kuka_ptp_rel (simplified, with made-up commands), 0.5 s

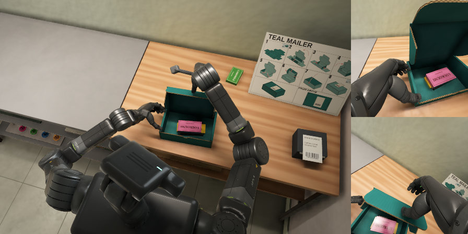R joints 67 10 -42 93 34 -99 49, 554 -11 1050, -1 17 -98, 100 7 0, 52, tips 15 13 124, 21 80 126, 4 81 126, -12 81 122, -28 83 109. L joints 23 40 -35 118 34 -61 69, 459 115 865, 6 -58 -81, -99 -14 3, 74, tips 20 -2 124, 21 -91 125, 4 -90 125, -13 -91 121, -27 -93 108. Torso joints 296. Base. Camera -85 -153 1969, 45 16 -88, 28 -96 -4

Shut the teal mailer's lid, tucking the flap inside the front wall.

R: PTP_REL {A1 -2.43, A2 3.40, A3 -3.75, A4 5.90, A5 3.73, A6 -1.65, A7 5.47}
R: GRIP(52.4)
L: PTP_REL {A1 0.05, A2 0.03, A3 0.04, A4 0.08, A5 0.05, A6 -0.08, A7 0.02}
L: GRIP(71.5)
